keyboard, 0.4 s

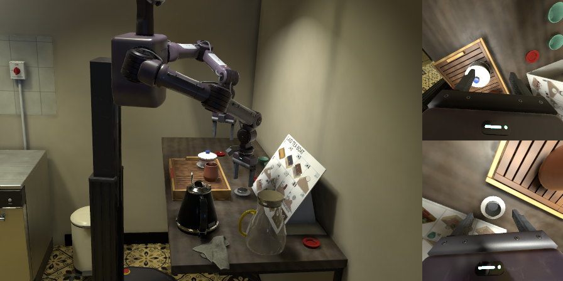R 180 713 1650, 0 100 0, -61 0 79, 88. L 90 588 1886, 0 100 0, 92 0 -38, 79. Base. Camera 1640, 2 31 95, 100 -6 0

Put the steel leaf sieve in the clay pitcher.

R> d2 f26 w2 e1 L> d2 w37
